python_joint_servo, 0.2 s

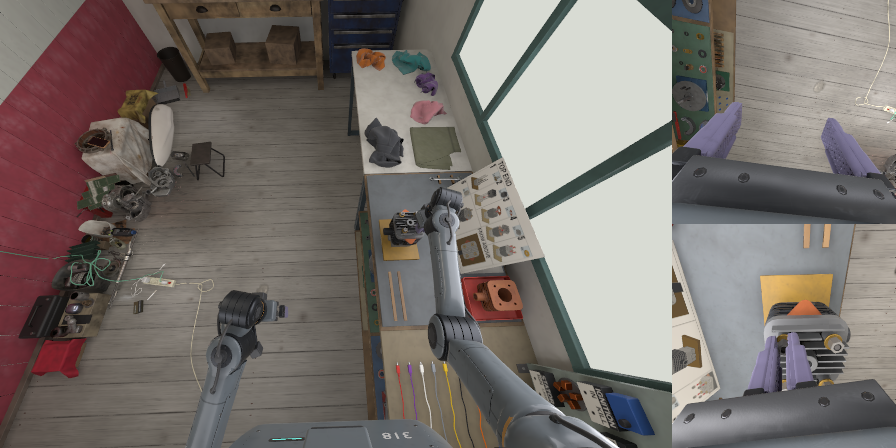R joints 19 4 6 76 15 -96 -31, 535 -331 228, 0 0 -100, -17 99 0, 12. L joints -29 7 -11 135 1 -105 12, 251 201 289, 0 0 -100, 0 100 0, 94. Torso joints 778. Base. Head -2 66. Camera 219 -1 1008, 40 -1 -92, -3 -100 0
right.servo_j([0.333, 0.062, 0.101, 1.332, 0.254, -1.674, -0.541])
right.gripper.move(0.012)
left.servo_j([-0.507, 0.120, -0.199, 2.359, 0.026, -1.839, 0.207])
left.gripper.move(0.094)
torso.move(0.778)
base.move(0.000, 0.000, 0.000)
head.move(-0.027, 1.156)

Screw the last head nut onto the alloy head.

right.servo_j([0.348, 0.068, 0.055, 1.308, 0.471, -1.671, -0.236])
right.gripper.move(0.000)
left.servo_j([-0.507, 0.120, -0.200, 2.359, 0.026, -1.839, 0.208])
